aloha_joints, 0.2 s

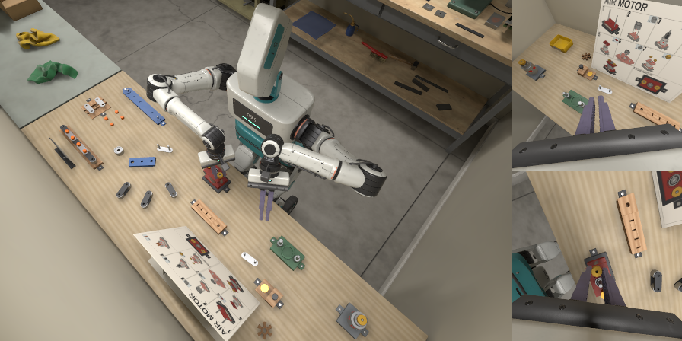R joints 112 12 -93 103 -69 88 30, 356 10 107, -1 -1 -100, 86 -51 0, 25. L joints 141 54 -106 129 -86 101 102, 410 287 223, 47 33 -82, 57 -82 0, 9. Torso joints 287. Base. Camera 700 456 1151, -38 -29 -88, -65 76 3
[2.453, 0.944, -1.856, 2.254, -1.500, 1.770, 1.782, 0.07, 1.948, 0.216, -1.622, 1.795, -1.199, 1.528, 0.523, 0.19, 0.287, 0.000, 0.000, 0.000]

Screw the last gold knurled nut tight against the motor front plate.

[2.452, 0.945, -1.857, 2.253, -1.501, 1.769, 1.782, 0.08, 2.002, 0.215, -1.681, 1.800, -1.163, 1.466, 0.939, 0.15, 0.287, 0.000, 0.000, 0.000]
